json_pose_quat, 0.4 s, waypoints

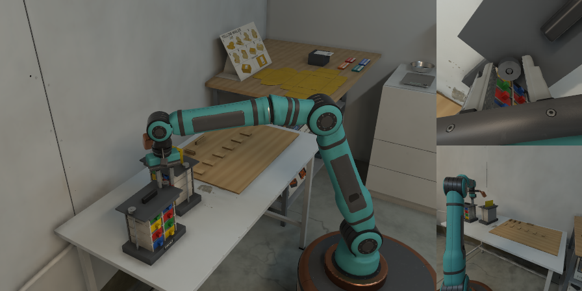R 798 220 211, 0 0 -100, 82 58 0, 33. Base. Camera 350 1400 1045, 18 -86 -48, -98 -20 -2
{"arm": {"position": [0.798, 0.220, 0.211], "rotation": [0.002, -0.459, -0.888, 0.001], "gripper": 0.033}, "base": [0.000, 0.000, 0.000]}

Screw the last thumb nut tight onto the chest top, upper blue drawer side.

{"arm": {"position": [0.797, 0.220, 0.212], "rotation": [0.001, 0.037, -0.999, -0.002]}}
